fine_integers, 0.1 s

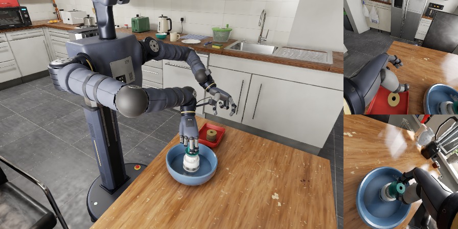R 489 -1 121, 0 0 -100, 62 -79 0, 23, tips 13 27 124, 24 65 126, 6 65 125, -9 40 58, -21 39 53. L 515 247 181, 37 -60 -71, -85 -53 0, 59, tips 15 -10 125, 24 -84 126, 6 -84 125, -10 -41 66, -22 -40 59. Base. Camera 801 -591 689, -49 70 -52, 82 58 0
48881,-126,12113,-29657,-10221,13,2276,1293,2700,12448,2406,6501,12559,598,6451,12511,-947,4028,5841,-2107,3938,5321,51476,24723,18117,22753,-12624,9371,5920,1459,-972,12467,2360,-8381,12551,628,-8403,12544,-1012,-4060,6635,-2171,-3956,5917,0,0,0

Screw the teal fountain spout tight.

49059,9,12101,-31197,-3287,-1,795,1733,4898,11840,2235,5451,12265,576,5679,12186,-954,4109,5680,-2093,4009,5233,51516,24697,18102,22747,-12625,9365,5911,1466,-921,12468,2358,-8398,12551,630,-8463,12544,-1015,-4065,6589,-2145,-3951,5888,-3,2,-3
